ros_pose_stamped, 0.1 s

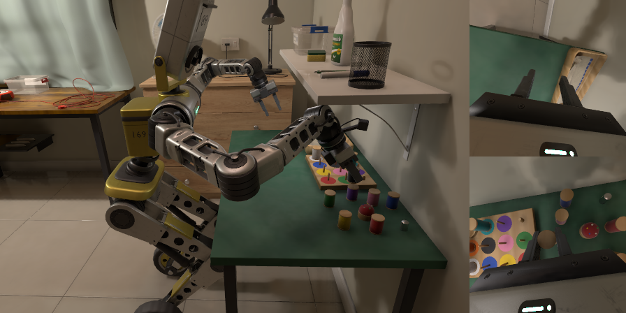R 576 -253 797, 57 3 -82, 4 -100 -1, 28. L 408 294 830, 42 -3 -91, 90 -6 42, 49. Base. Camera 246 -1012 1212, -1 91 -42, 100 0 -3
right_pose: {position: {x: 0.5762, y: -0.2529, z: 0.7966}, orientation: {x: -0.954, y: -0.019, z: -0.299, w: 0.009}}
right_gripper: {position: 0.0285}
left_pose: {position: {x: 0.4084, y: 0.2939, z: 0.8300}, orientation: {x: 0.713, y: 0.667, z: 0.148, w: 0.157}}
left_gripper: {position: 0.0492}
base: {forward: 0.0000, left: 0.0000, turn_left: 0.000}

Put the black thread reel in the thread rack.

right_pose: {position: {x: 0.5765, y: -0.2153, z: 0.7966}, orientation: {x: -0.954, y: -0.011, z: -0.299, w: 0.006}}
right_gripper: {position: 0.0010}
left_pose: {position: {x: 0.4084, y: 0.2937, z: 0.8302}, orientation: {x: 0.713, y: 0.667, z: 0.148, w: 0.158}}
